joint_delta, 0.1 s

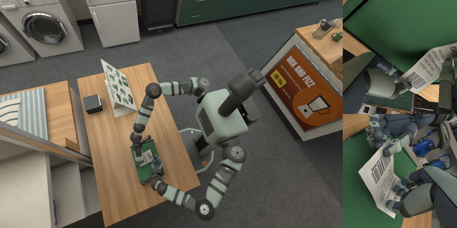R joints 101 9 47 77 12 -20 -93, 536 33 92, 8 -1 -100, 9 100 0, 18, tips 13 24 104, 17 54 105, 3 56 105, -11 56 102. L joints 84 43 73 92 37 -38 90, 463 55 119, 18 -97 -16, 61 -2 79, 0, tips 14 -33 104, 17 -41 105, 4 -43 103, -11 -38 102. Torso joints 772. Base. Camera 494 227 1197, -21 -36 -91, -94 32 9

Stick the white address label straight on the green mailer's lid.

R491497496493500499497503t500498501i501503501m500501500r500500500 L501499500497501497500500t502488495i499509496m500503498r500500500 B500500500
